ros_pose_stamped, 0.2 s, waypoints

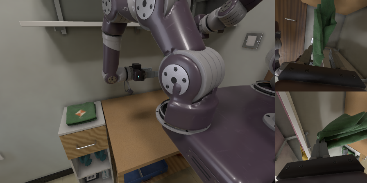R 421 -60 1275, 92 10 -39, -38 -4 -92, 4. L 425 91 1111, 9 -99 -8, 100 9 0, 56. Base. Camera -142 380 1322, 84 -30 -46, -34 -94 0
right_pose: {position: {x: 0.4208, y: -0.0599, z: 1.2751}, orientation: {x: -0.618, y: 0.557, z: -0.371, w: 0.412}}
right_gripper: {position: 0.0039}
left_pose: {position: {x: 0.4246, y: 0.0908, z: 1.1107}, orientation: {x: 0.493, y: 0.544, z: -0.458, w: 0.501}}
left_gripper: {position: 0.0560}
base: {forward: 0.0000, left: 0.0000, turn_left: 0.000}

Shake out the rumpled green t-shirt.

right_pose: {position: {x: 0.4204, y: -0.0597, z: 1.2755}, orientation: {x: -0.620, y: 0.557, z: -0.372, w: 0.409}}
right_gripper: {position: 0.0000}
left_pose: {position: {x: 0.4359, y: 0.0381, z: 1.1175}, orientation: {x: 0.532, y: 0.500, z: -0.502, w: 0.463}}
left_gripper: {position: 0.0520}
base: {forward: -0.0001, left: -0.0001, turn_left: 0.000}
